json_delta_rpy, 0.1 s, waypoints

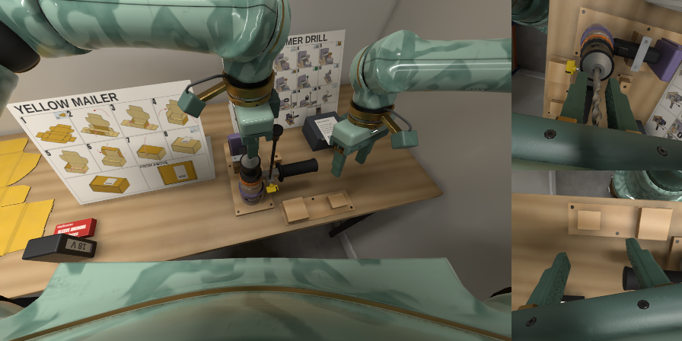R 346 -220 191, -21 -11 -97, -47 88 0, 65. L 349 6 259, 0 0 -100, 98 22 0, 22. Base. Camera 116 -1 553, 51 -1 -86, -1 -100 0

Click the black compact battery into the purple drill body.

{"right": {"position": {"x": -0.1, "y": 0.5, "z": -0.1}, "rotation": {"roll": -0.1, "pitch": 0.0, "yaw": -0.3}}, "left": {"position": {"x": 0.3, "y": 0.0, "z": 40.9}, "rotation": {"roll": -0.1, "pitch": 0.3, "yaw": 0.0}}, "base": {"forward": 0.0, "left": 0.1, "turn_left": 0.0}}
